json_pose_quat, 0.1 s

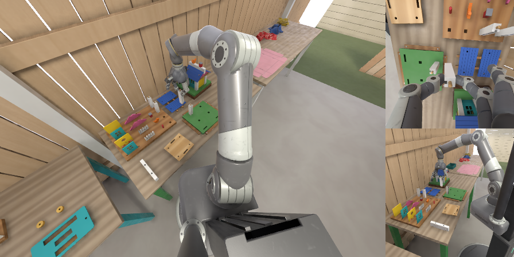R 677 91 224, 0 0 -100, 82 58 0, 17, tips 0 -21 175, 30 95 177, 0 19 176, -30 95 177. Base. Camera 8 143 813, 53 -11 -84, -20 -98 0
{"arm": {"position": [0.677, 0.091, 0.224], "rotation": [0.000, 0.459, 0.889, 0.001], "gripper": 0.017, "thumb": [0.000, -0.021, 0.175], "index": [0.030, 0.095, 0.177], "middle": [0.000, 0.019, 0.176], "ring": [-0.030, 0.095, 0.177]}, "base": [0.000, 0.000, 0.000]}

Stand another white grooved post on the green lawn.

{"arm": {"position": [0.681, 0.062, 0.225], "rotation": [0.006, 0.589, 0.808, -0.002], "gripper": 0.002, "thumb": [0.000, 0.005, 0.162], "index": [0.030, 0.094, 0.177], "middle": [0.000, -0.020, 0.156], "ring": [-0.030, 0.094, 0.177]}}
